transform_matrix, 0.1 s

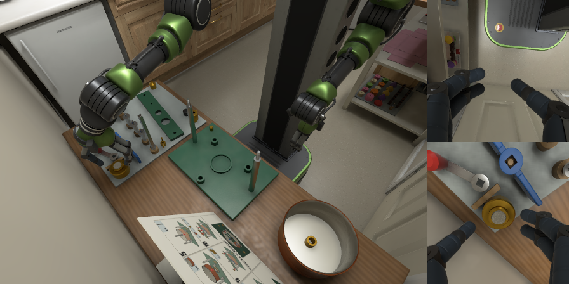R 699 -94 872, 0 0 -100, -81 58 0, 59, tips 0 -39 146, 12 38 146, -12 38 146. L 151 221 729, 0 0 -100, -100 0 0, 34, tips 0 26 146, 12 -25 147, -12 -25 147. Base. Camera 725 387 1429, -39 -46 -80, -72 70 -4
right matrix: -0.582 -0.814 0.004 0.699 -0.813 0.582 0.005 -0.094 -0.006 0.000 -1.000 0.872; gripper: 0.059; thumb: 0.000 -0.039 0.146; index: 0.012 0.038 0.146; middle: -0.012 0.038 0.146
left matrix: 0.003 -1.000 0.002 0.151 -1.000 -0.003 -0.004 0.221 0.004 -0.002 -1.000 0.729; gripper: 0.034; thumb: 0.000 0.026 0.146; index: 0.012 -0.025 0.147; middle: -0.012 -0.025 0.147
base: 0.000 0.000 0.000

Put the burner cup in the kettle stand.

right matrix: -0.581 -0.814 0.004 0.698 -0.814 0.581 0.005 -0.094 -0.006 0.000 -1.000 0.861; gripper: 0.060; index: 0.012 0.038 0.147; middle: -0.012 0.038 0.147
left matrix: 0.003 -1.000 0.003 0.151 -1.000 -0.003 -0.003 0.221 0.003 -0.003 -1.000 0.728
